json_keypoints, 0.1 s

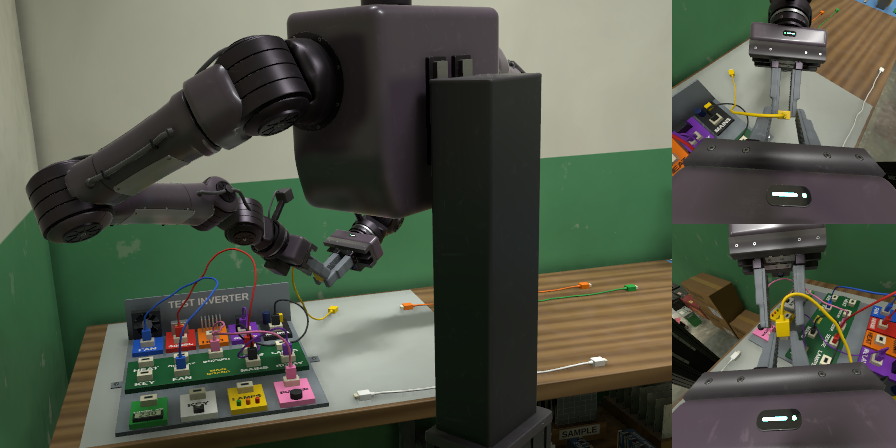R 339 -144 1014, 1 90 -43, 100 -1 0, 17. L 339 -120 1036, -2 -79 -62, -100 2 1, 34. Base. Camera -612 840 1442, 66 -71 -23, -74 -67 -5
{"right": {"points": [337.9, -252.1, 1065.6, 320.2, -143.5, 1014.4, 357.0, -143.6, 1014.4]}, "left": {"points": [341.7, -26.1, 1110.5, 312.2, -119.7, 1036.4, 365.9, -120.9, 1036.0]}, "base": [0.0, 0.0, 0.000]}

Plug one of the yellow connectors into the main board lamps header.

{"right": {"points": [337.8, -252.2, 1065.6, 328.4, -143.6, 1014.4, 348.4, -143.7, 1014.5]}, "left": {"points": [342.0, -26.7, 1110.1, 329.2, -120.7, 1035.8, 349.2, -121.1, 1035.7]}}
